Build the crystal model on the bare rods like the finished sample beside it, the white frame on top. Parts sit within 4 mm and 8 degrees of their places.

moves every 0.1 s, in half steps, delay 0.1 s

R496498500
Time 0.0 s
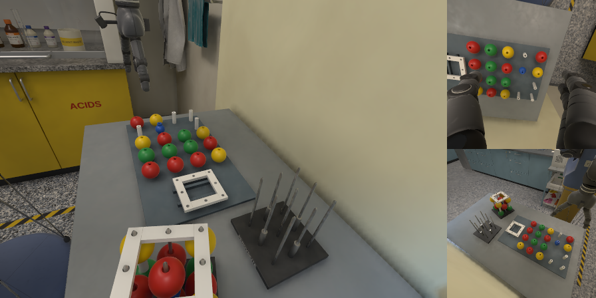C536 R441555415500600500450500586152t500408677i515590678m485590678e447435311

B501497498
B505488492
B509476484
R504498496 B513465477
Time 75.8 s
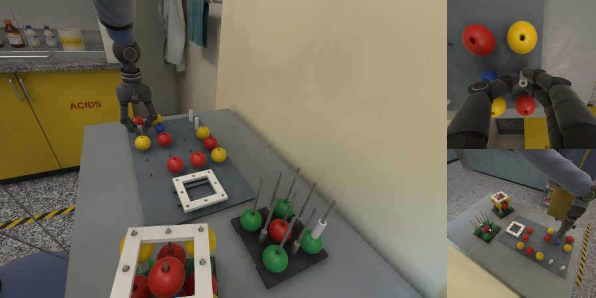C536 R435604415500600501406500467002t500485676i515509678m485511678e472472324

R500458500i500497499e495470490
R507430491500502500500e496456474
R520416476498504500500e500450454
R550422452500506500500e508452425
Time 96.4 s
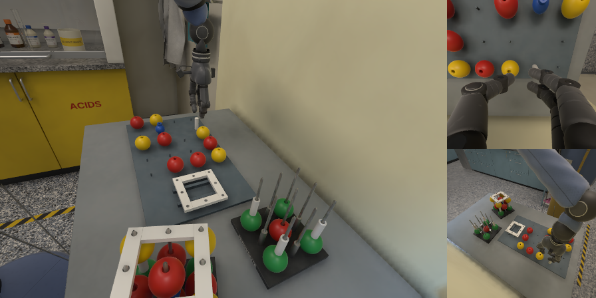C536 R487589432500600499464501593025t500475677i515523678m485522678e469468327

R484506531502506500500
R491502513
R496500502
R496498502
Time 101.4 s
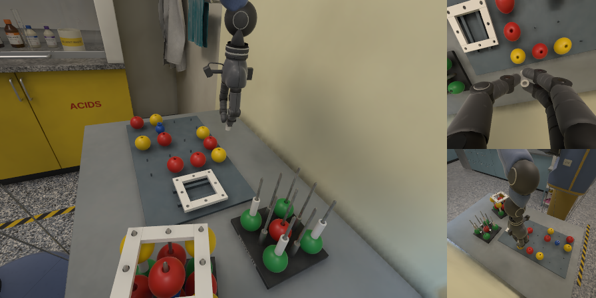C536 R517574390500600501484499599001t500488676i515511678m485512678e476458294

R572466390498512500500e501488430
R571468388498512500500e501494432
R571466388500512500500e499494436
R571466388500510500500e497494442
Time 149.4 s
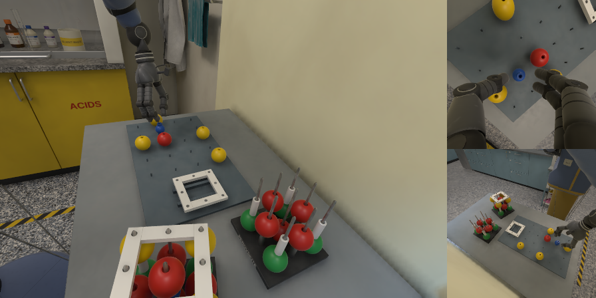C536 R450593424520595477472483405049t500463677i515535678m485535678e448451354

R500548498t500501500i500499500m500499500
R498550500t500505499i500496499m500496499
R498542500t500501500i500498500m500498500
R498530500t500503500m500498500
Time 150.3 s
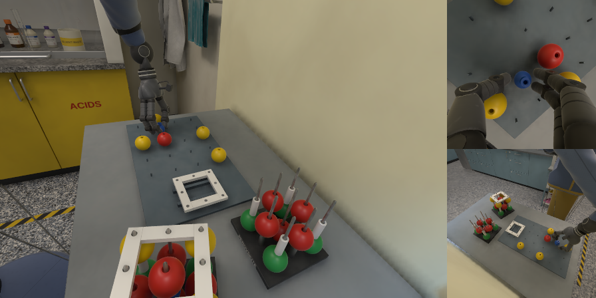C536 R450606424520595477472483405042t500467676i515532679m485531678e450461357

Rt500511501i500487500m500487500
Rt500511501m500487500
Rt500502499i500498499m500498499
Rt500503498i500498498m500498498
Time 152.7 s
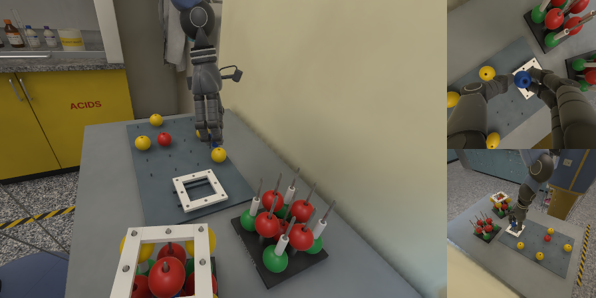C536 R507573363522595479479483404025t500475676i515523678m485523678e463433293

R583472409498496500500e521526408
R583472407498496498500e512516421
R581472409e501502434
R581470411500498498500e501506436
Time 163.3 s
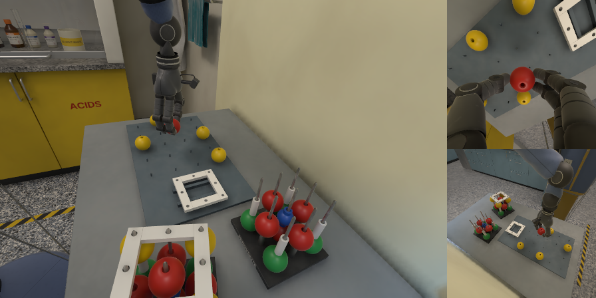C536 R472584393500600500478500402042t500467677i515532678m485532678e476458292

R591458409500504498500e497482410
R591456409500506498500e495486414
R591456409500506500500e492486420
R591458409498504500500e491488431
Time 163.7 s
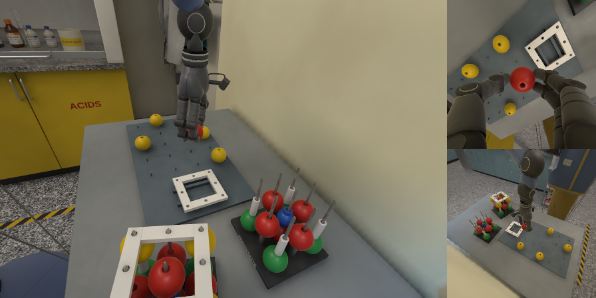C536 R492576374500600501475501403042t500467677i515532678m485532678e475453271

R593458408498504500500e489488437
R593458408498506498500e489490443
R591458409498506498500e488490449
R591460409500506498500e488492455
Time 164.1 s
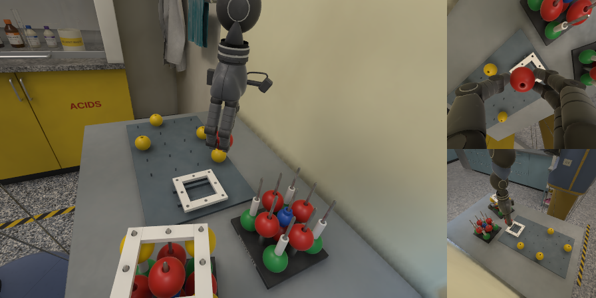C536 R512568354499600501472500404042t500467677i515532678m485532678e472450256

R591466409
R593474408498504498500
R591482409498506498500
R578490422
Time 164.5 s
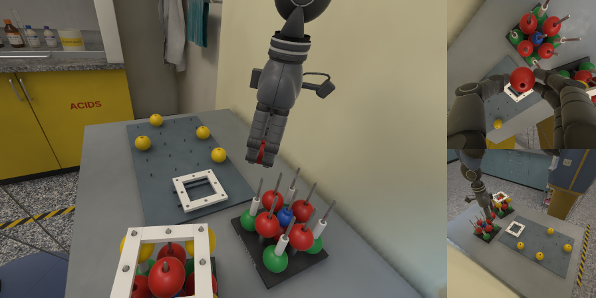C536 R533561334499600501469501405042t500467677i515532678m485532678e470449247

R558496443498504498500
R534500467
R513498485
R502496496
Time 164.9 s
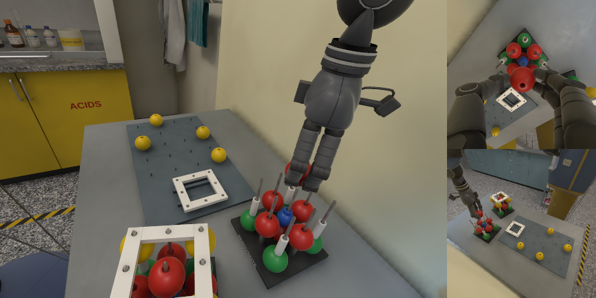C536 R546561321499600500466500406042t500467677i515532678m485532678e470451244

R498496500
hold
hold
hold
R496496500
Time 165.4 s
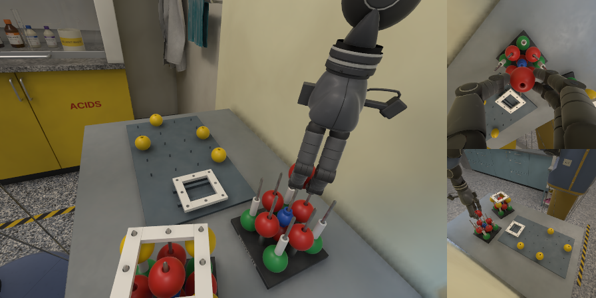C536 R547561320500600500466500406042t500467677i515532678m485532678e470451244

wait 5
R496496502
hold
hold
hold
R496506500e504506506
R496516500e506510506
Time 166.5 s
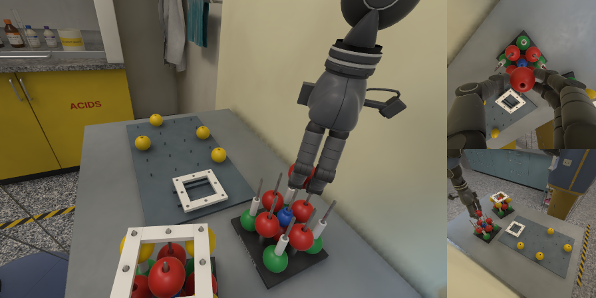C536 R547561320500600500466500406042t500467677i515532678m485532678e470451244

R498522502
R498526502
R498538500
R496550500
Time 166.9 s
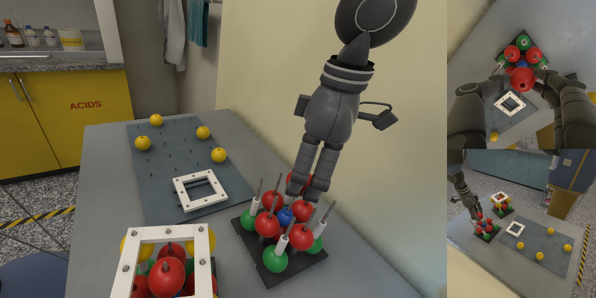C536 R547567320500600500466500406042t500467677i515532678m485532678e471453244

R496548500
R496536502
R496518502
hold
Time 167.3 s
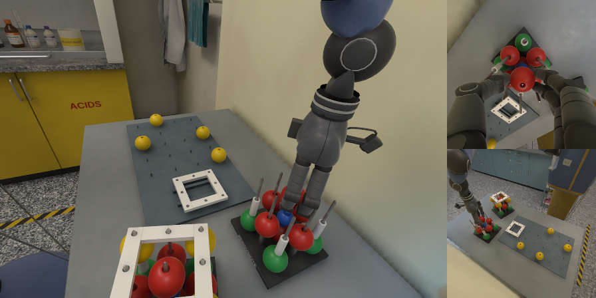C536 R547576320500600500466500406042t500467677i515532678m485532678e473458244

hold
Rt500507498i500495499m500494498
Rt500502500i500498500m500498500
R496492500t500499500i500501500m500501500
R496488500t500498500i500502500m500502500
R496468502t500497500i500504500m500503500
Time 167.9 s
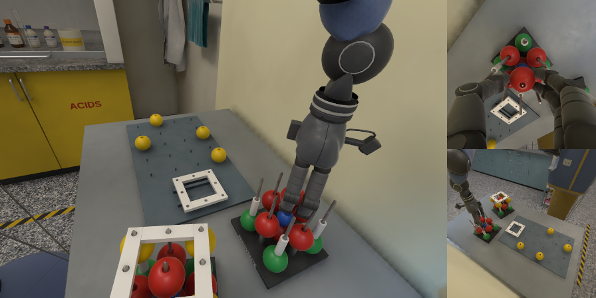C536 R547576320500600500466500406044t500466677i515532678m485533678e473458244

R494446504t500496500i500504500m500504500
R485420511e487464507
R468414523e485460507
R436444547e489472507
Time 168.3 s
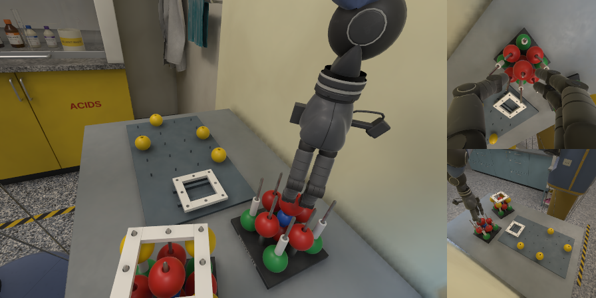C536 R546567321500600500466500406051t500462677i515536678m485536678e471453243

R409492567e499492508
R398524576500500502500e507508513
R396532578e512514519
R396536578e514518525
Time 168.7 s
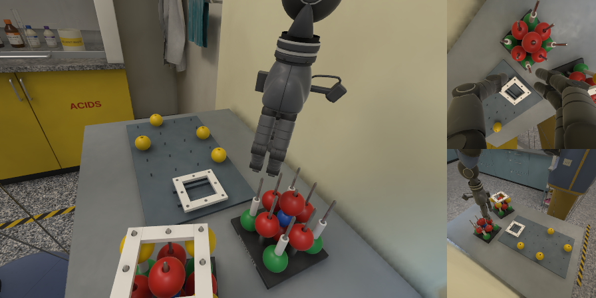C536 R529562333501600500466500406053t500462677i515536678m485537678e469449244

R394534579e514518531
R394534579e515518539
R392534579e516518545
R394534577
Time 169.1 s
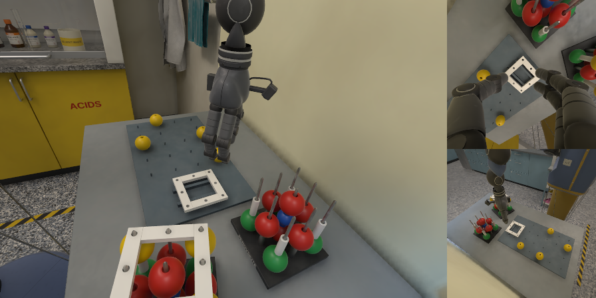C536 R508569349500600500465500406053t500462677i515536678m485537678e472451251

R394534579500502502500
R396534578
R396534578e513518569
R396534576e510518575
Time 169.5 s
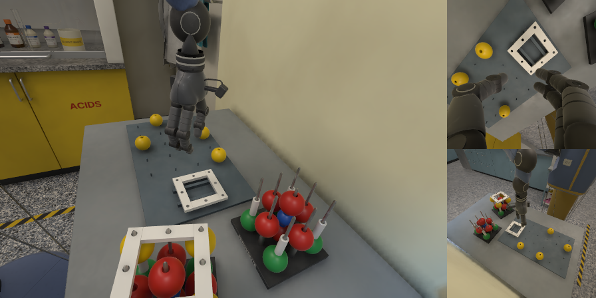C536 R486577365500600499464500407053t500462677i515536678m485537678e475454264

R394532577e508520582
R396532578e507524588
R396532578
R400534574
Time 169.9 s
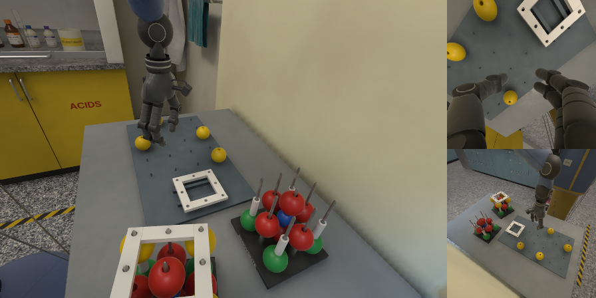C536 R464585382500600500464500407053t500462677i515536678m485537678e476457282

R405532568
R426522554
R449514536
R472506520e496504524
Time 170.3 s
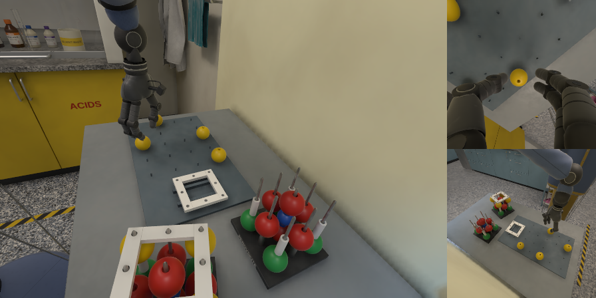C536 R446591396500600500464499407053t500462677i515536678m485537678e476462301

R485502509e499504510
R494498504e500504502
R496500502
hold
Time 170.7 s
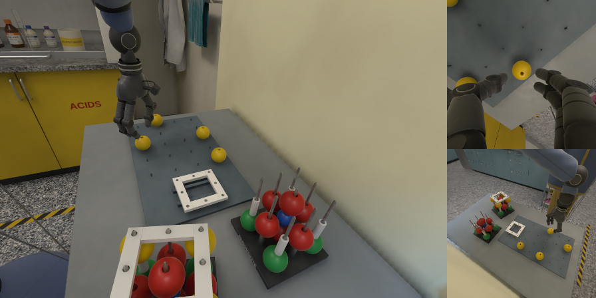C536 R442593398499600500465500407053t500462677i515536678m485537678e475463305

hold
hold
R498514502500502498500t500498500i500503500m500502500
R498532502
R498546502i500502500
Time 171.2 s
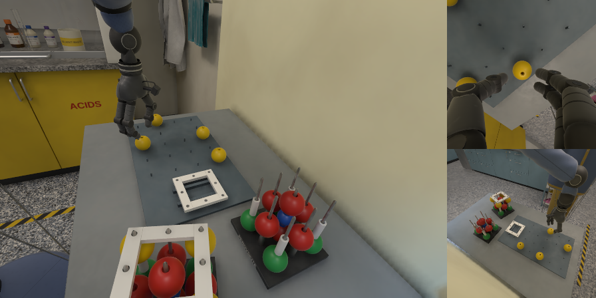C536 R442593399499600500464500407053t500462677i515537678m485537678e475464305

R498550502
R496544500
R496530500
R496514500
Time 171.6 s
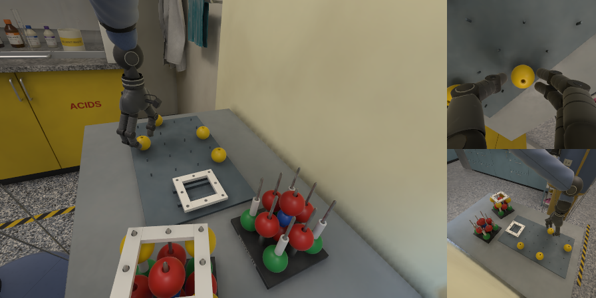C536 R442604399500600500464500407056t500460677i515539678m485539678e477471308

hold
hold
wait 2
R500498500
hold
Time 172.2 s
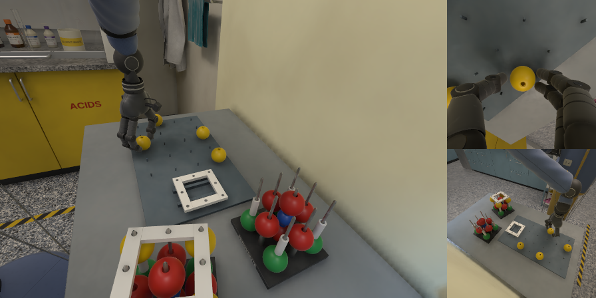C536 R442606399500600500464500407056t500460677i515539678m485539678e477472308

R500498502
R498498502
hold
hold
Rt500509500i500491500m500491500
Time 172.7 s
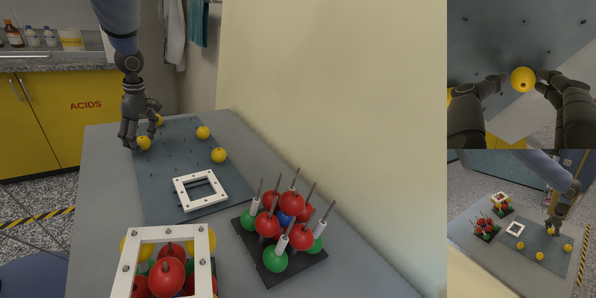C536 R442606399500600500464500407056t500460677i515539678m485539678e477472308

Rt500512500i500488500m500488500
Rt500512500i500488500m500488500
Rt500500499i500501499m500500499
Rt500503498i500500498m500497498
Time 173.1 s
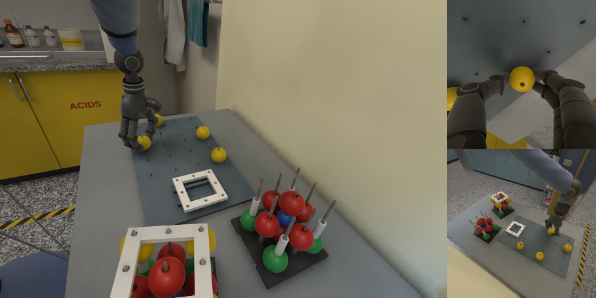C536 R442606399500600500464500407042t500467678i515531679m485533679e477472308

Rt500507496i500497497m500494497
R498488500m500494498
R498468500t500509498i500494499m500492498
R508444493e494460478
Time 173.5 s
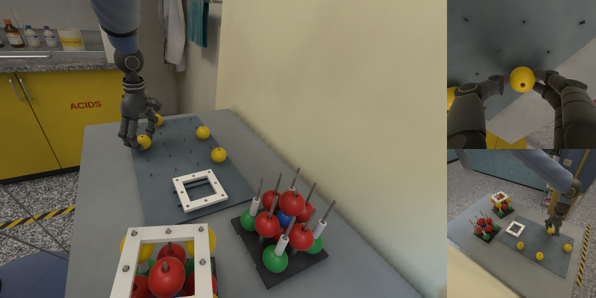C536 R442605399500600500464500407042t500467676i515531677m485533678e477472308

R525424482
R551420462
R578432444
R597446432
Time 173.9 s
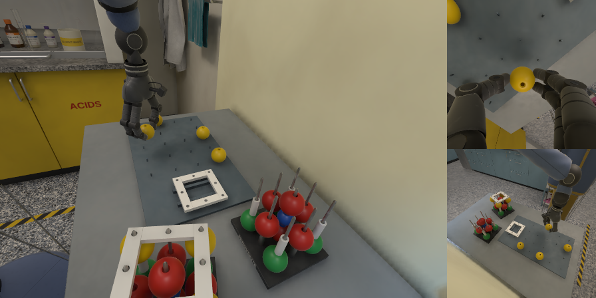C536 R448592394500600500464500407042t500468676i515531677m485533678e476462299

R603454430e500474404
R603456430e495472412
R601454430
R601454428500498498500
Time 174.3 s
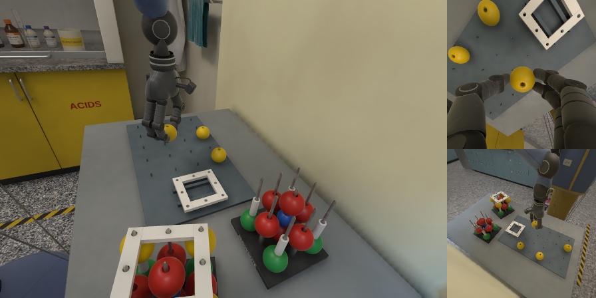C536 R472581378500600500464500407042t500468676i515531677m485533678e476456278

R601454430
R601456428
R601456430498500500500e488484447
R601454430e486482453
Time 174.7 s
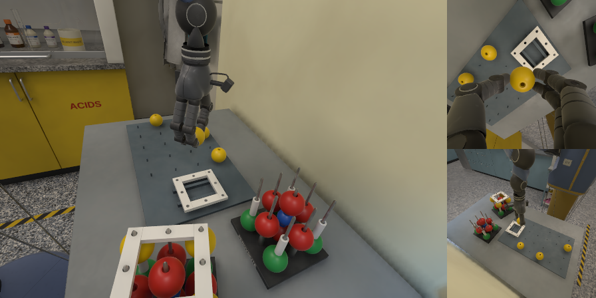C536 R494572362500600501465501406042t500468676i515531677m485533678e474453261

R601456430e489486461
R601458428e489490465
R603462428e492494473
R605470428e497500482
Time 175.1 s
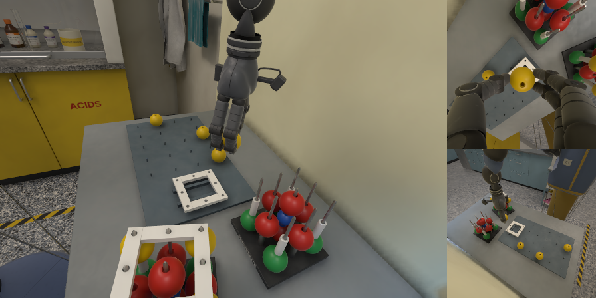C536 R516563347499600501465500406042t500468676i515531677m485533678e471449252

R607476427e499502490
R604486426e504508498
R606492425500498498500e506512506
R605496428
